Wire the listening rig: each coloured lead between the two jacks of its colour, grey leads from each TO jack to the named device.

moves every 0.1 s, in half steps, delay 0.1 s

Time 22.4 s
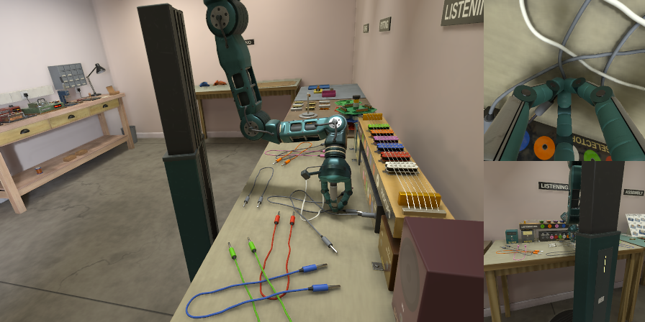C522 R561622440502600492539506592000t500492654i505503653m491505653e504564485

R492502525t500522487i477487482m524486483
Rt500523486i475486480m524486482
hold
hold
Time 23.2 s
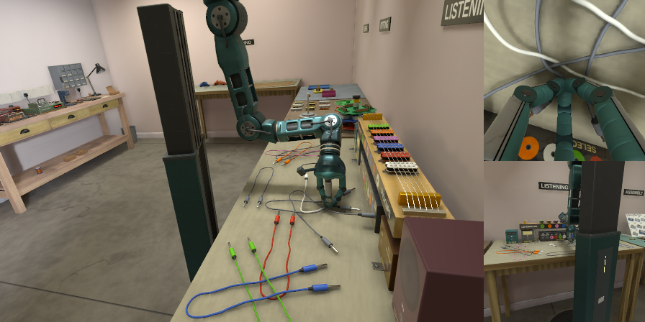C522 R560622444502600493539506592000t500493654i505503653m494503652e503565486

Rt500486498i512507499m488507500
Rt500484500i514508501m486508502
Rt500484501i513507502
hold
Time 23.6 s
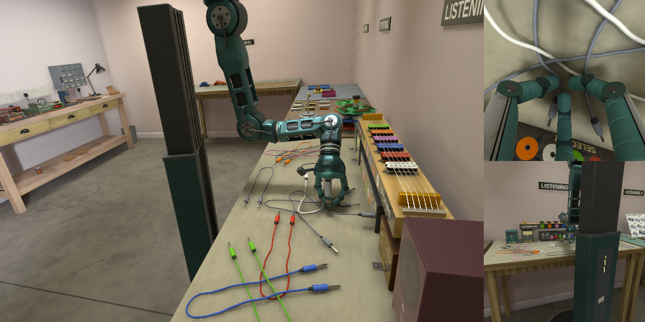C522 R560622444502600493539506592024t500478652i516509652m483510652e503565486

Rt500498500m498501500
Rt500502501i504502501
R500498500
Rt500502500
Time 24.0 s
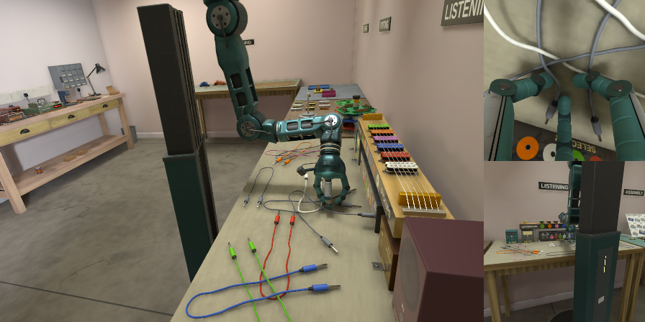C522 R560622444502600493539506592029t500477653i519511652m481511652e503565486

R500496500
R500492500
R502472502
R507448508500502500500i499499500
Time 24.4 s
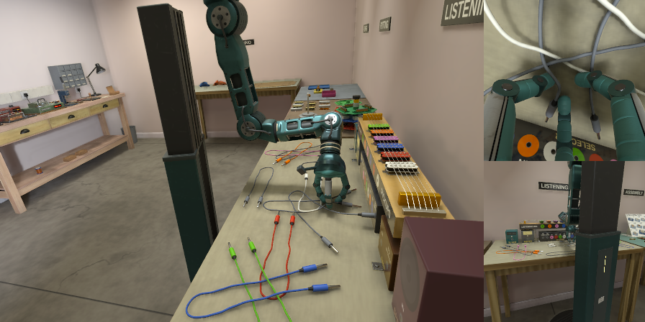C522 R560619444502600493539506592030t500478653i521512653m481511652e503565486

R527428516500506500500
R548420522500510498500
R552432522500510498500
R539454517500508500500
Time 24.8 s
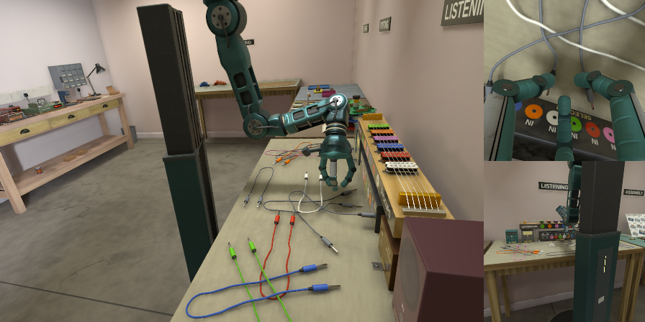C522 R567605448503600492544506589029t500478652i520511653m481511652e511563484

R521478508
R506492502
hold
hold
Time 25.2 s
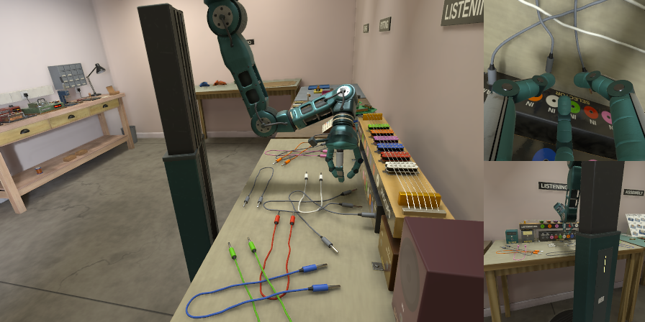C522 R570602449502600492546506589029t500478652i520511653m481511652e515562484

hold
hold
R499522492500486500500
R499546482500468500500
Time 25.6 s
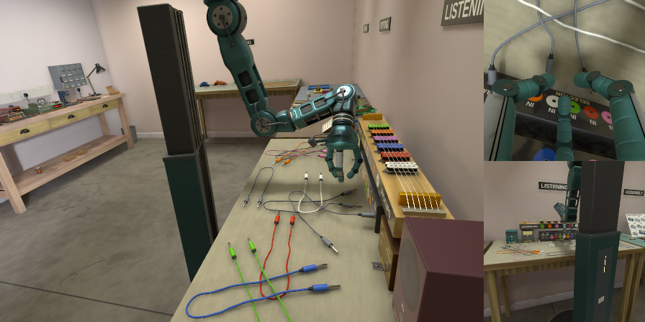C522 R570602449502600492545506589029t500478652i520511653m481511652e515562484

R496576468500448502500
R495590462500438502500
R496580472500452500500
R499556488500476498500
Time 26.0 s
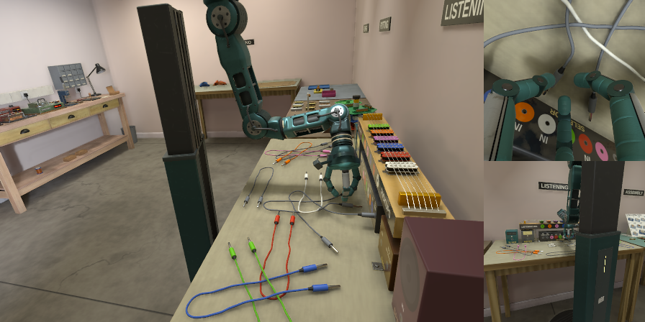C522 R569619442503600494508505600029t500478652i520511653m481511652e507564484

R502530498
hold
hold
hold
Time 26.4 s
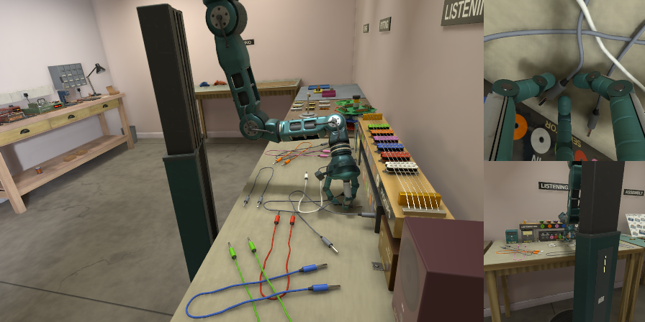C522 R569622442504600494505505600028t500478652i519511652m481511652e506564484

Rt500505500i497498501m504498500
R502506498
R502508498t500505500m504498500
Rt500505500i497498501m504498500
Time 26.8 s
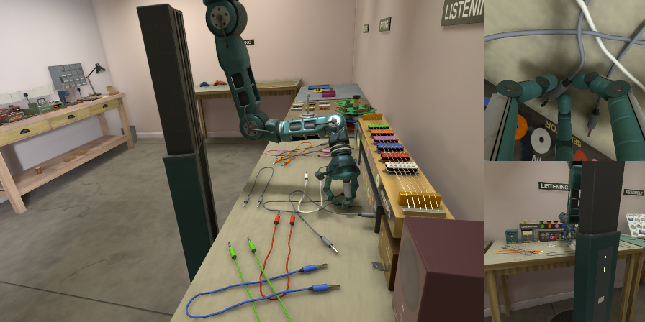C522 R569622442504600494505505600020t500482653i516509652m484509652e506564484

R502510498t500501500i497498501m504498500
Rt500501500i501500501m501500500
Rt500509496i491495496m510494495
Rt500517492i483490490m518489489
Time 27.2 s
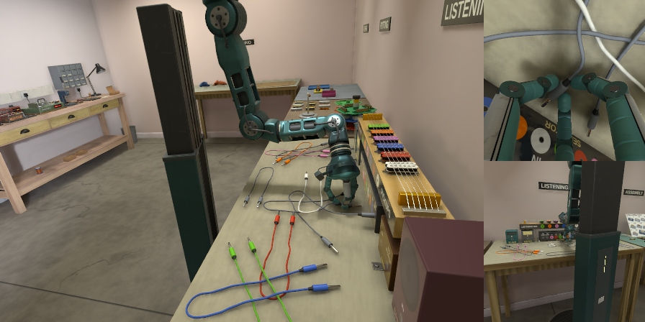C522 R569622442504600494505505600018t500482653i515509652m485509653e506564484

Rt500521489i477487486m524486484
R502508500
Rm520488486
R502504498t500521489i483490488m518489488
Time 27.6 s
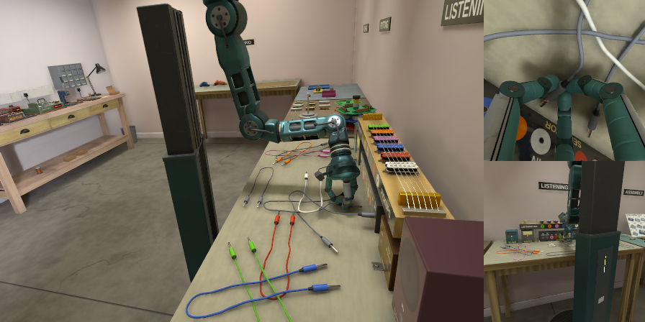C522 R569623442504600494505506600008t500483653i508505649m492505649e506564485

R502484498
R498462500502496500500
R483440517502482500500t500521489i488493492m512493492
R465436539504466500500t500518491i492495495m509495495
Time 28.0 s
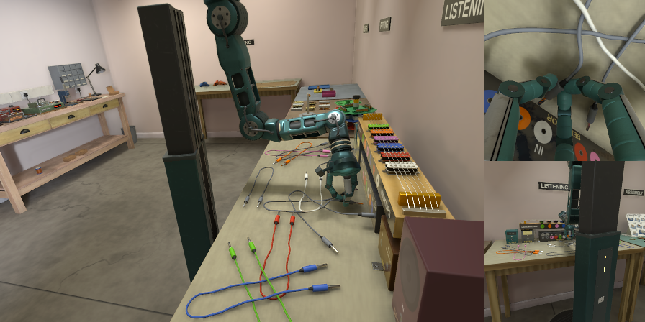C522 R568616443505600495500505600007t500481654i507504648m494504648e503565485

R449456562506450500500t500519490i491495494m510494494
R442482573506438502500t500521490i488493493m512493493
R440496579504436504500t500523488i486492490m514492490
R446498580503438508500t500522489i488493492m512493492
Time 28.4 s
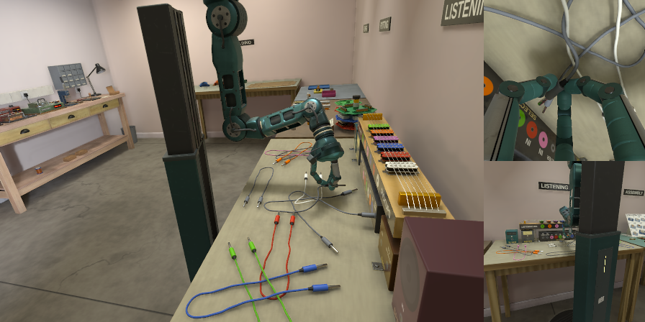C522 R557610457505600500461502592007t500481654i507504648m494504648e486565491

R453500586503442512500t500519491i492495495m509495495
R457500588503444514500
R459498589505446516500
R459496589505446518500t500521490i489494493m511493493
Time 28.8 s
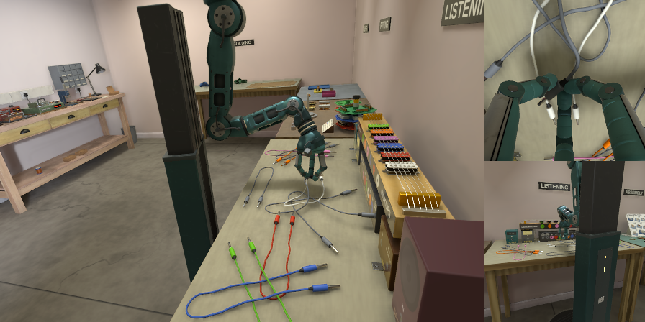C522 R547610475495600501428495569007t500481654i507504648m493504648e473563491

R461498589506448520500t500523489i487493492m513492491
R463498587508450521500t500524487i485491490m515491489
R470498575507458517500
R478498556507468513500
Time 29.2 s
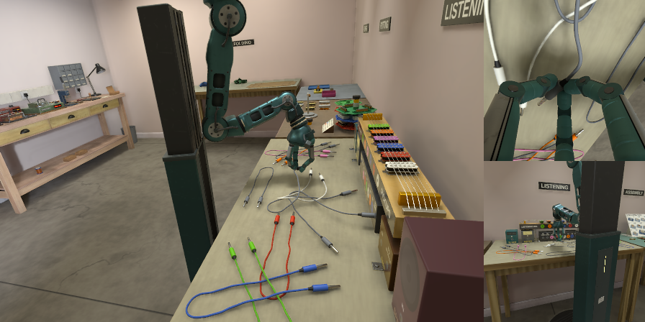C522 R539609492481598500410483539006t500481654i507504648m494504648e471563485

R486500531505484508500t500522489i489494493m512493492
Rt500519491i492495495m509495495
R500500502502500500500
hold
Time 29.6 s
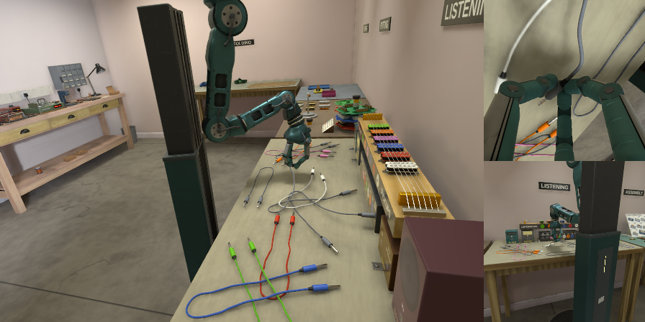C522 R538609496478598501408479532007t500481654i507504648m493504648e472563484

hold
R507500510500508498500
R514500523498516494500
R528500546495530488500
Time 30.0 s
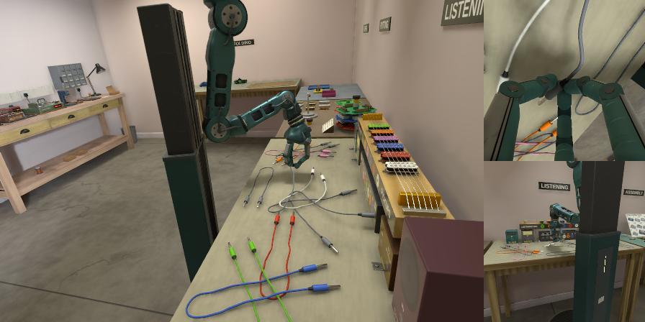C522 R539609498480598501409481537007t500481654i507504648m493504648e473563484

R539500565493544483500
R546500577494554480500t500520491i490494494m511494494
R548500580496556480500
R549500582498556480500t500522489i488493492m513493492
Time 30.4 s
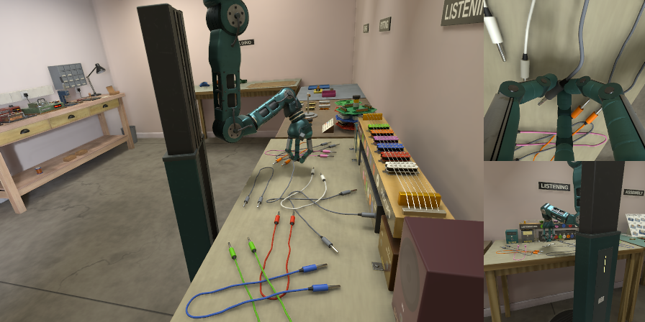C522 R548609513493600502426494567007t500481654i507504649m494504649e486565486

R546498579500554480500t500524487i486492490m515491490
R537498563503546484500t500525487i485491489m516491489
R528500546503534488500t500522489i488493492m513493492
R514500523502518494500t500520490i490494494m511494493
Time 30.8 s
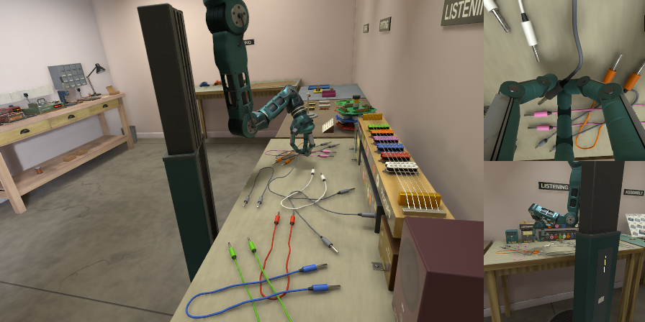C522 R556609526506600502450501587007t500481654i507504648m494504648e497565495

Rt500519491i491495495m509495494
R500500500
hold
hold
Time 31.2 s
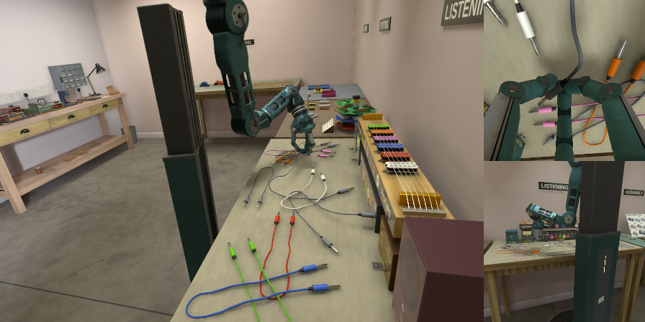C522 R557609527507600502453501588007t500481654i507504649m493504648e498565496

R512500503502506500500
R527500510504514498500
R548498518506524496500
R564498523508532493500
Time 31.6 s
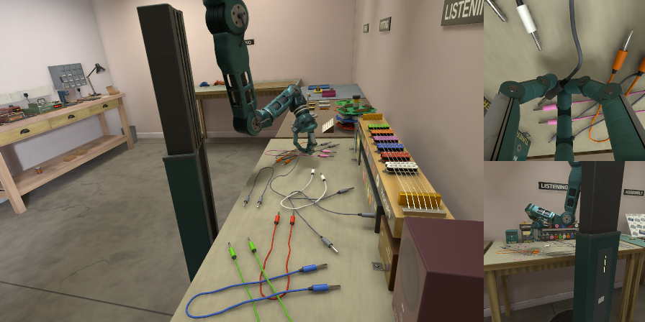C522 R560609528508600504459500591007t500481654i507504649m493504648e500565498

R576498528510534493500
R580498528510536493500
R584502528506536496500
R582508522500536500500t500521490i489493493m512493493
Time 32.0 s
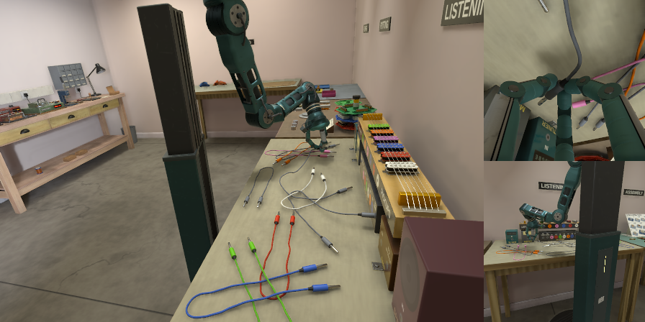C522 R579609535514599507486496599007t500481654i507504649m493504648e516560508

R571516512494534506500t500523488i487492491m514492491
R554522504493532511500t500525487i485491489m516491489
R536520497493526511500
R520514494495518508500
